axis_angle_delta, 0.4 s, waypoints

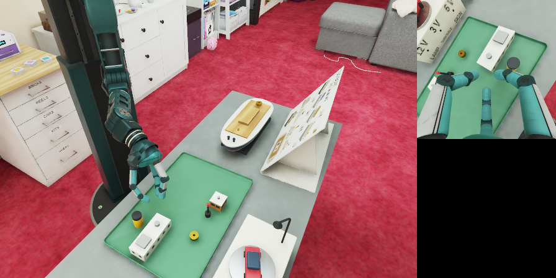R 492 -133 866, 59 -19 -79, -79 -34 -51, 35, tips 0 -25 153, 22 13 153, -23 13 152. Base. Camera 963 -355 1516, -56 51 -66, 67 74 1

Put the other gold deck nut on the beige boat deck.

position: 1.3 0.1 -0.2; rotation: 0.27 0.96 0.06 4.2; gripper: 4.6; thumb: 0.0 -0.8 0.0; index: 0.7 0.4 0.0; middle: -0.7 0.3 0.0
base: 0.0 0.0 -0.1
